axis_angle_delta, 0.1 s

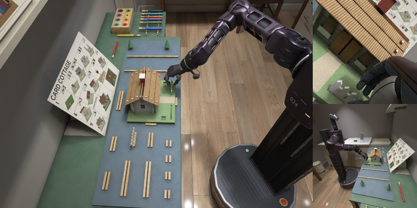R 407 -432 70, 10 -6 -99, 90 -41 12, 15, tips 12 26 105, 20 53 105, 5 53 105, -8 34 55, -18 33 49. Base. Camera 709 240 877, -18 -58 -80, -93 36 -5

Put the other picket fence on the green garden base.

position: 0.8 0.5 4.9; gripper: 1.5; thumb: 0.0 0.0 0.0; index: 0.0 0.0 0.0; middle: 0.0 0.0 0.0; ring: 0.0 0.0 -0.1; little: 0.1 0.0 0.1
base: 0.0 0.0 0.0
